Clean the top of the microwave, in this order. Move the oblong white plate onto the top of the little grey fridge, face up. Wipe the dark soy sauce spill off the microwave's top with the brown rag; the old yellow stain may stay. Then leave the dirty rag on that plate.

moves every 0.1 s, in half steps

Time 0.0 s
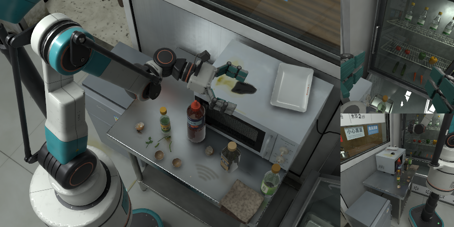C560 R536771419591520464464493407120e430673391

R498498496500500500497
R500502502506500502500
R501510510513502507494
R505518518521504512500
R508526527527504514494
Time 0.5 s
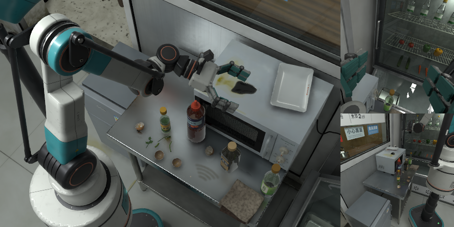C560 R537774421589528464463500407113e430673390

R510530531531506516500
R510530531531508516493
R507530533531508516500
R509532535533510515493
R509534537533512513500
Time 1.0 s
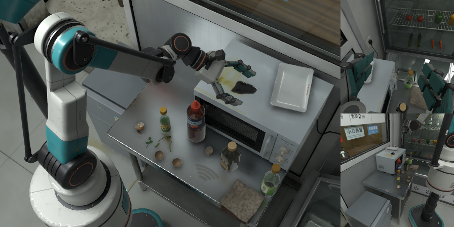C560 R540784432581550469454521414096e431674392

R509536539531514512492
R511536541529516508500
R510538545530516504490
R508540549530518500500
R508540551529520494490
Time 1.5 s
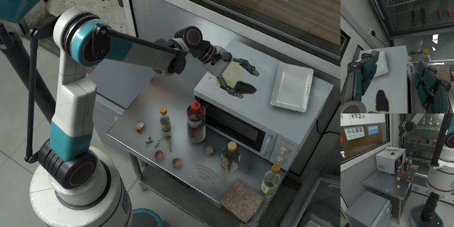C560 R544796446573564474438543434076e439679400

R508540553527522492500
R508540551527522490490
R508538551527520490500
R506538553527520492491
R506540553529522492500
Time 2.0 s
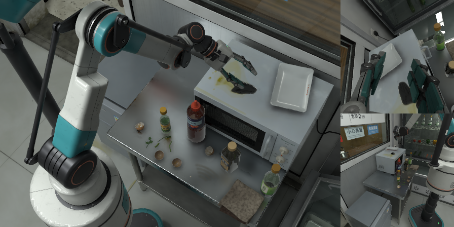C560 R546807460573563475432561459053e447688414

R508542551529522492491
R510540551527522492500
R512540551527522492492
R512542551527520490500
R514542551527520490492
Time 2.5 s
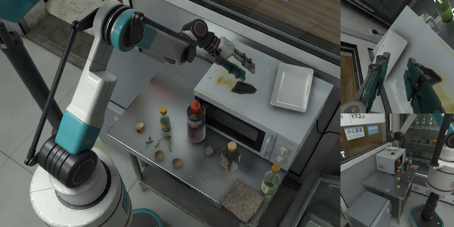C560 R550821477573564476434575495034e453700427

R518546548527520488500
R527552544525520488500
R532548531521516490500
R531538512513510493500
R520522500506504498500
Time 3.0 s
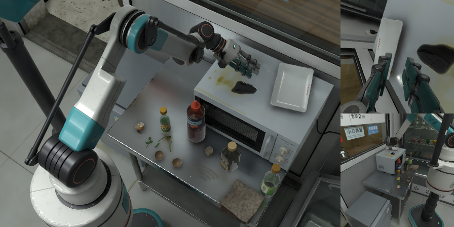C560 R558834486575561476441579518030e460715436

R508506497502500500497
hold
hold
hold
R498496498
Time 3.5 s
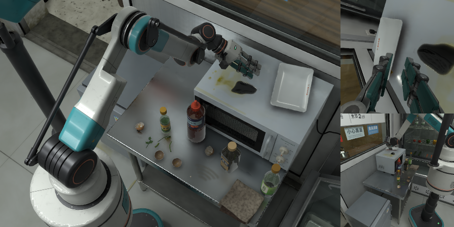C560 R559835486575561476441579518027e461717437

hold
hold
hold
hold
R496494496
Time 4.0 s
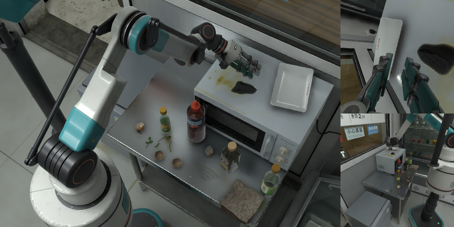C560 R559835486575562476441579518027e461716437

hold
R496494496
hold
hold
R516512495500500498500
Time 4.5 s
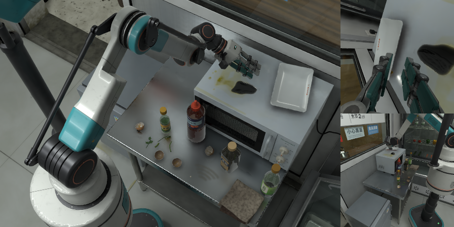C560 R559835486575561476441579518027e461716436

R537528493500502496500
R557542490498502496500
R567548487498500494500
R563540485
R549526486500500496500
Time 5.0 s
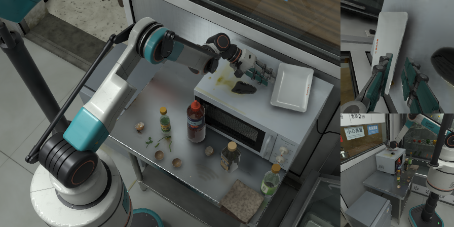C560 R576847483577558475445581518027e470730438

R535514487
R527506488
R525502488
R525500490
R515498493
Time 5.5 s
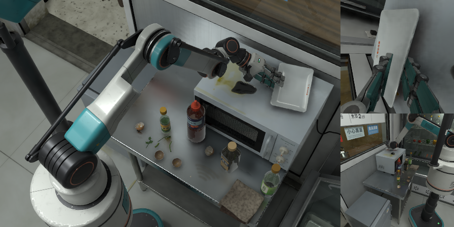C560 R584849481578557475445582518027e475735437

hold
hold
R496496498500500500473
hold
hold
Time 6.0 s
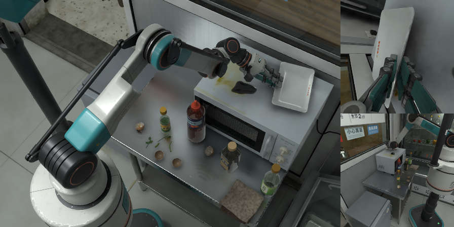C560 R584849481578558475445582518003e475735437

hold
hold
hold
hold
hold
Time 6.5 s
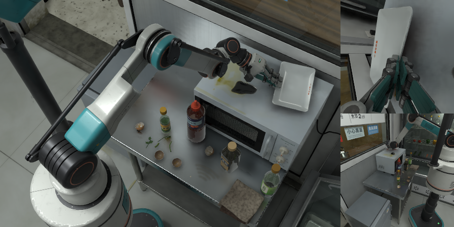C560 R584849481578558475445582518003e475735437

R490478499
R476460502500498498500
R447454508500492500500
R423458516500488500500
R406470521500486498500
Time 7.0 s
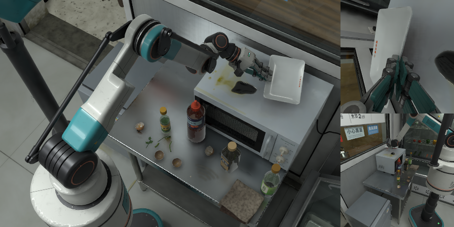C560 R573841483579558479444581515003e469724436

R400482524500486500500
R398492526498484500500
R397498528498482500500
R397502530500482500500
R399502534502480502500
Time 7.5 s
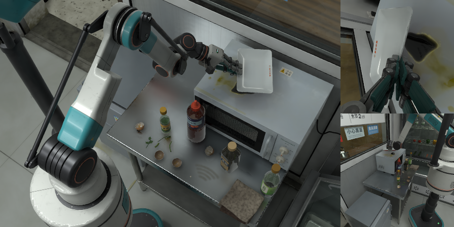C560 R542839492581558494442582504003e456715440

R401502538500478502500
R401504540500478500500
R402502544500478500500
R404500549500476502500
R408500553500474502500
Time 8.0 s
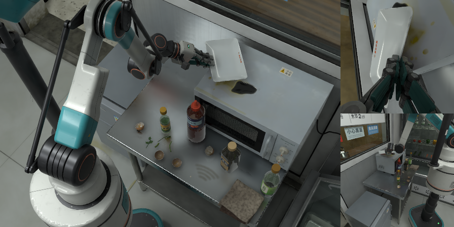C560 R515841505580559512442581491003e442712445

R409498555500472500500
R411498559500472500500
R411498561500472500500
R411498563502470500500
R413498565502468502500
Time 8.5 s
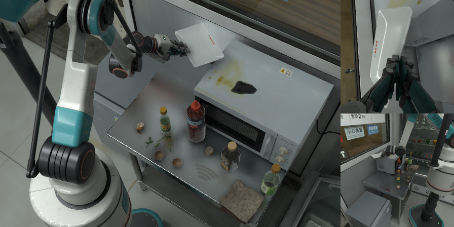C560 R492841520575559531446581477003e430711448

R413500563500468502500
R413502561500470500500
R409504561500470500500
R407506559500470500500
R407510555502470500500
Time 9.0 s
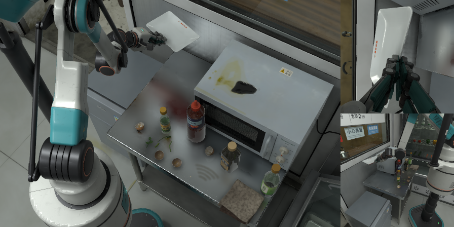C560 R467843538562560551454580461003e420712451

R408512551502470500500
R404514549500470502500
R404516547500470502500
R404518547500470500500
R402518546500470500500
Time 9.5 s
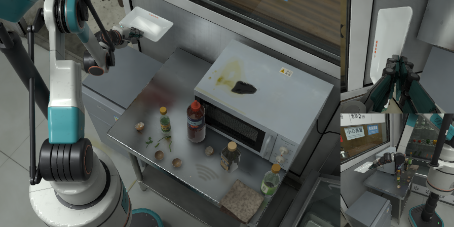C560 R441848551545560566466580450003e410717455

R402518546500470502500
R404518547500470502500
R406516547500470500500
R410514545500472500500
R427508538500476500500
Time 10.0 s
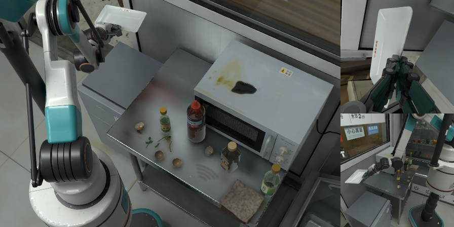C560 R413853566524562575482579441003e402723459

R448506528500482502500
R475500514502490502500
hold
hold
R498498498
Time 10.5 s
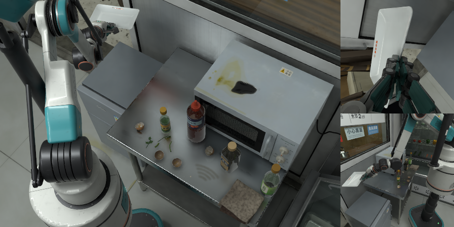C560 R408854569518562577485579440003e401725459

hold
R498500498
R498506496e500514502
R500512496e500522502
R498518498e500528500
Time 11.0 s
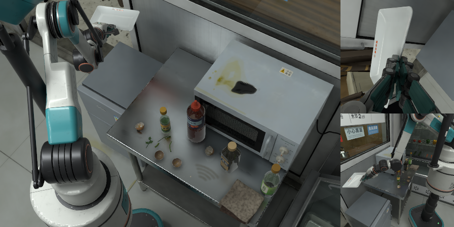C560 R408856568518562577485579440003e401727460

R498524498e500534502
R498530498e500538502
R498536498e500544506
R498540498e500548506
R498544498e500552506
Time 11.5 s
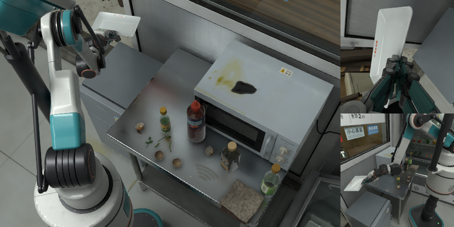C560 R408868569518562577485579440003e400737460

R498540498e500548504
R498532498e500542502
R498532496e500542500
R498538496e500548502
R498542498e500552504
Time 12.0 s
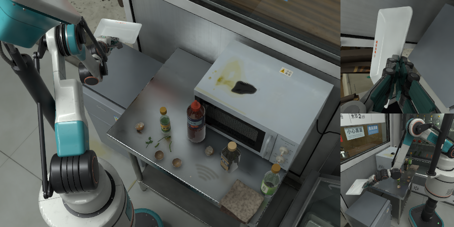C560 R408880568518562577485579440003e400749460

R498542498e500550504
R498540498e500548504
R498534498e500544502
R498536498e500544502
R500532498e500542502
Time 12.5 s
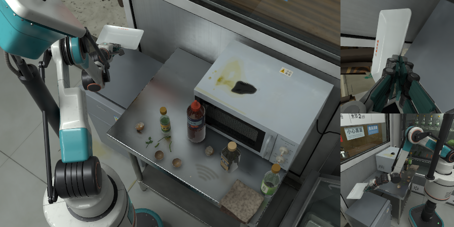C560 R408890569518562577485579440003e400761460

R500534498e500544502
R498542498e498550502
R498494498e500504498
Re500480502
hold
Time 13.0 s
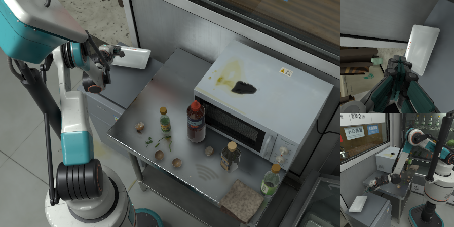C560 R408893568518561577485579440000e401764460

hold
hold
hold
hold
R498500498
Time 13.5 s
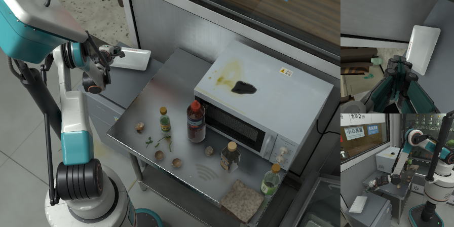C560 R408894569518561577485579440000e400765460

R498506498
R498516498e500524504
R498526498e500534500
R498534498e500542502
R500542498e500548504
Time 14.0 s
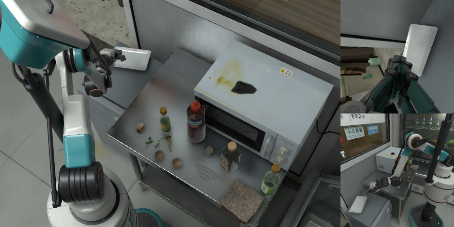C560 R408902569518561577485579440000e400771460

R500546498e499552508
R498540498e500548504
R498540498e498548502
R498538498e500546502
R498538498e500544502
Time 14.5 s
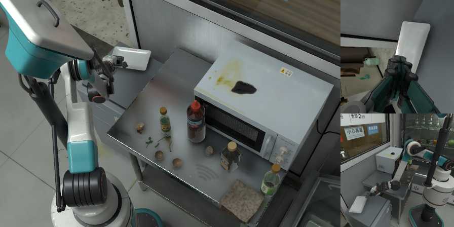C560 R408915569518561577485579440000e400784461

R498532498e500540502
R498532498e500540500
R498536498e500544502
R500538498e500546502
R500542498e500548502
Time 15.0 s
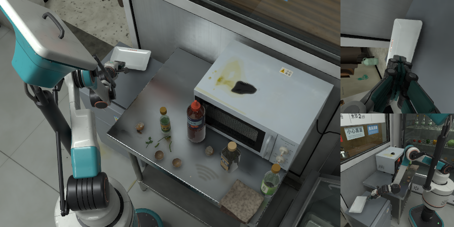C560 R408926569518561577485579440000e400795461

R498536498e500544502
R498534498e500542500
R498536498e500544500
R498536498e500544502
R498538498e500546502
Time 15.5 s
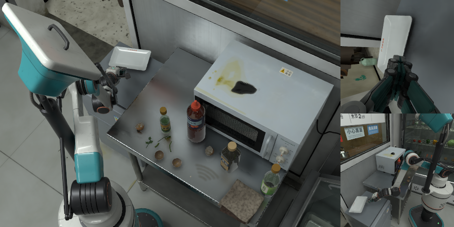C560 R408936568518561577485579440000e400806461

R500534498e500542500
R500524500e500534498
R498514498e500522498
Re500512502
hold
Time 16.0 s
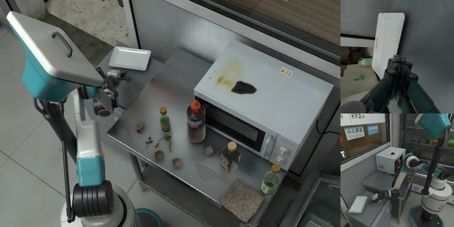C560 R408942568518561577485579440000e400813460

hold
R500500500500500500528
R502506504500498500500
R503512510502496498500
R503518514504496498500
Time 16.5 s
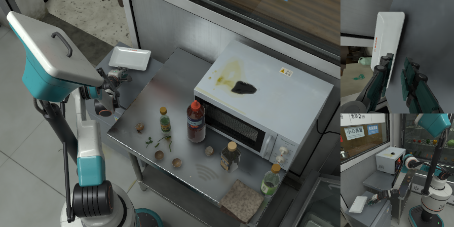C560 R409945570517561578487579441028e401815461

R503522516504498498500
R503522518504500498500
R502518520504500498500
R504512522
R506508525502500500500
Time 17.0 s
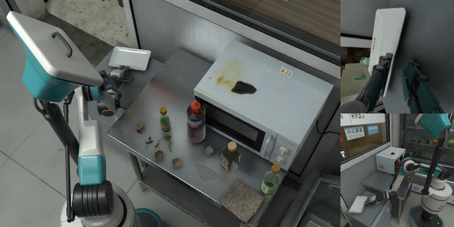C560 R410950576517558579488581443027e402823465

R506506527502500500500
R506506531
R506502529
R504500522
R503498516
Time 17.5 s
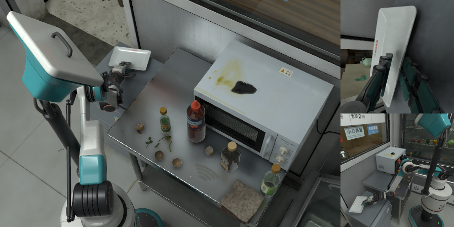C560 R411951583517558580488582443027e403827466

R501498510
R502498506
hold
hold
R500500500502500500472
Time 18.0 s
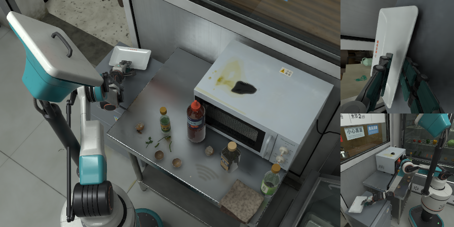C560 R412951585517558580488582444027e403828466

hold
hold
hold
R498494496
hold
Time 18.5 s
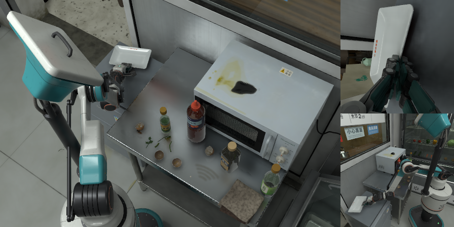C560 R412951585517557580488582444003e403828466

hold
hold
R495478490500500500500
R492460475498502500500
R484454447496504500500
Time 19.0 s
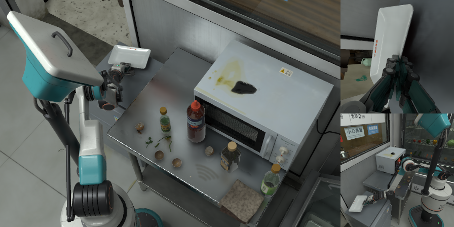C560 R411946581518559579487581443003e403823465

R476460428496504500500
R475472430496504502500
R482486444496504502500
R490494471
R495496490
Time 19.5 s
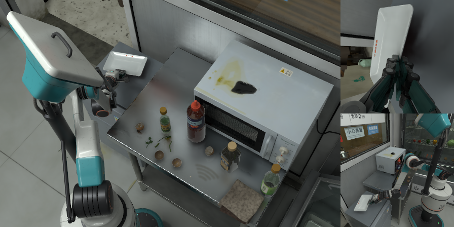C560 R406941567520562576484579440003e399812460

hold
hold
R498502500e498512500
R498514500e498524502
R498530498e498538502
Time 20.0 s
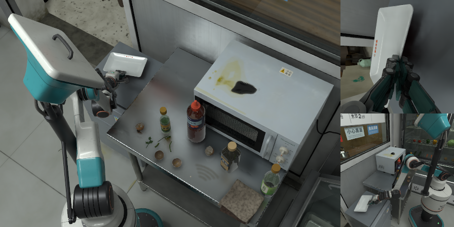C560 R406944567520562576484579440003e399814460

R500536498e500544502
R500534498e500544502
R498524498e498532500
R498508498
hold
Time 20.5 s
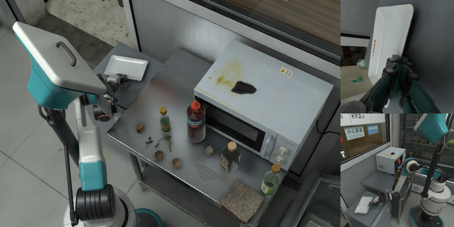C560 R406951567520561577485579441003e399822460

hold
hold
R498498498498500500516
hold
hold
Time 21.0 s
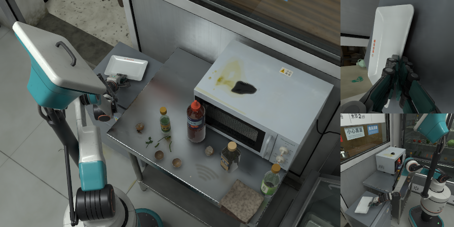C560 R406952567520561576485579441010e399822460

R500498500
R500500500
hold
R500500500500500500504
R497494490498500500500
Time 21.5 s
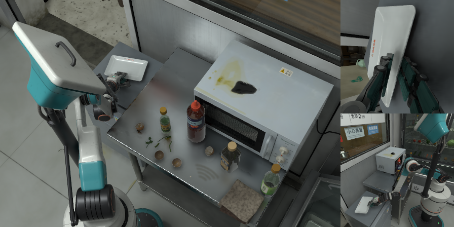C560 R406951567520562576485579440024e399822460

R494486471494500502504
R501466460492498503500
R519446459492494501500
R545426465494486500500
R570410471498480500504
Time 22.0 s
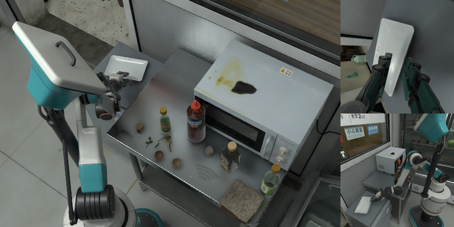C560 R413938558513567573489574434032e404808452

R590404475500476498500
R598406480502476498500
R600408482504476498500
R602410480504474498503
R604410480504476498500
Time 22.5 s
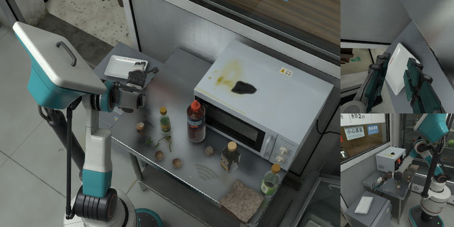C560 R437915553498566575504575434036e422790433

R604410480504476496500
R602410478504476496500
R602412476504478496500
R600412474504480496500
R600410474504482496504
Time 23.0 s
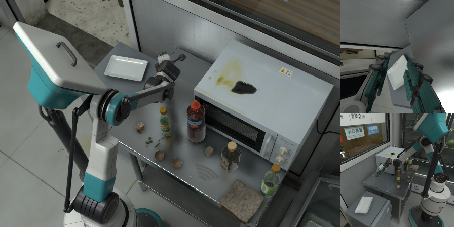C560 R469889546482565574521576439036e433781417

R599408470504484494500
R597406466506488494504
R592406459506492494500
R588404455505496490500
R580404446505502488500
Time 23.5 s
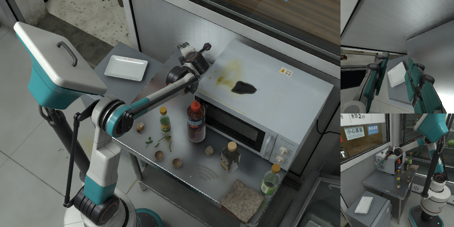C560 R492866537479563575531577444041e437776405

R571402435505510486504
R562406421503518484500
R552414406502526480503
R541428391500534478500
R530444378498538476500
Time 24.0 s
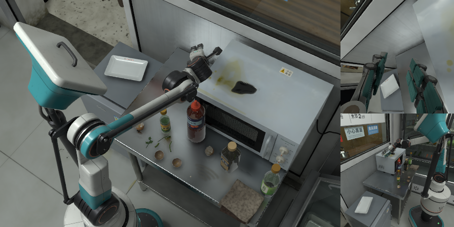C560 R510841510508563577531572438048e424767383

R524462370494538475500
R521478365492538475503
R519492363490536477500
R515502363490534479500
R515512363487532481500
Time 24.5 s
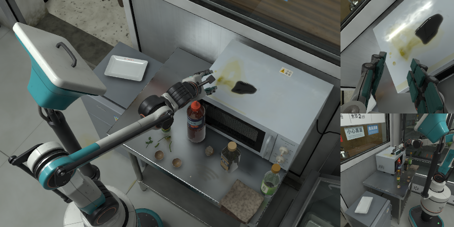C560 R515838473545563563522560423051e400765360

R515522363483532481503
R517528363481532482500
R517534365481532484500
R519542367479534486500
R518548369475536490504
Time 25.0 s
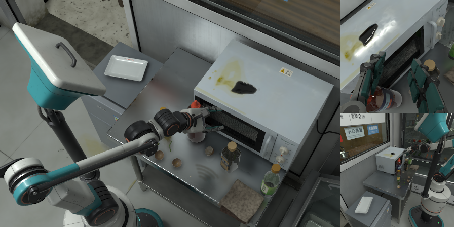C560 R520848436569564535505544410057e384769351

R520554373473536492500
R524562377472538494503
R527570388472540498500
R530574402472540504500
R531580418473540508500
